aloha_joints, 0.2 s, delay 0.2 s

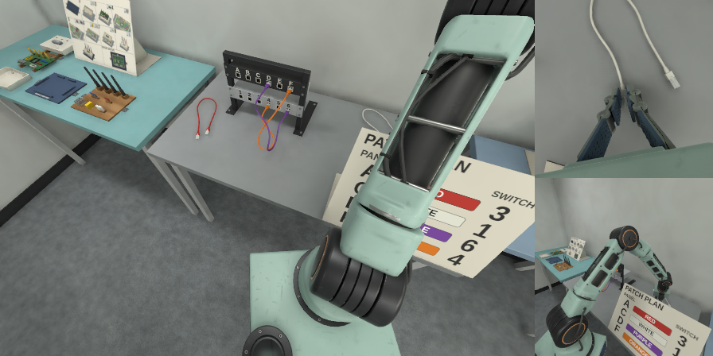R joints 28 41 -19 101 50 34 -83, 495 -346 40, 34 0 -94, 1 -100 1, 12. Torso joints 340. Base. Camera -12 131 642, 53 -3 -85, -6 -100 0
[0.496, 0.721, -0.340, 1.755, 0.873, 0.602, -1.452, 0.09, 0.340, 0.000, 0.000, 0.000]

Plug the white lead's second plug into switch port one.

[0.076, 0.677, -0.577, 1.907, 0.887, 0.425, -0.726, 0.00, 0.340, 0.000, 0.000, 0.000]
